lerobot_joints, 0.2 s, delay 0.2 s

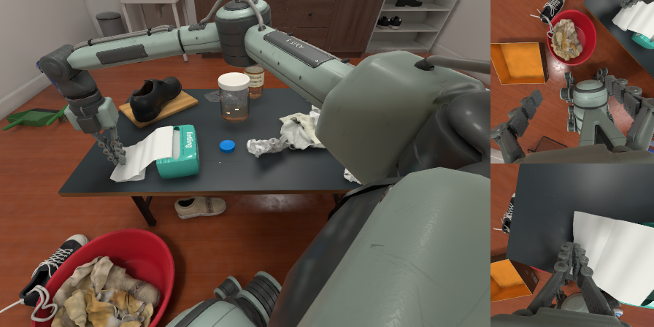R joints 91 25 -101 70 95 -81 78, 658 -124 29, 0 0 -100, -55 -84 0, 1. L joints 115 36 -85 103 115 -103 -104, 470 101 288, 0 0 -100, 9 -100 0, 116. Torso joints 13. Camera 125 -58 425, 49 -51 -71, -72 -70 0
{"right_j1.pos": 91.5, "right_j2.pos": 25.0, "right_j3.pos": -100.8, "right_j4.pos": 69.9, "right_j5.pos": 94.8, "right_j6.pos": -80.7, "right_j7.pos": 77.5, "right_grip.pos": 1, "left_j1.pos": 114.8, "left_j2.pos": 36.3, "left_j3.pos": -85.4, "left_j4.pos": 103.2, "left_j5.pos": 114.6, "left_j6.pos": -103.3, "left_j7.pos": -103.8, "left_grip.pos": 100, "t1.pos": 12.7}

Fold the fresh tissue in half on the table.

{"right_j1.pos": 91.5, "right_j2.pos": 25.0, "right_j3.pos": -100.8, "right_j4.pos": 69.9, "right_j5.pos": 94.8, "right_j6.pos": -80.7, "right_j7.pos": 77.5, "right_grip.pos": 16, "left_j1.pos": 114.8, "left_j2.pos": 36.3, "left_j3.pos": -85.4, "left_j4.pos": 103.2, "left_j5.pos": 114.6, "left_j6.pos": -103.3, "left_j7.pos": -103.8, "left_grip.pos": 100, "t1.pos": 12.8}
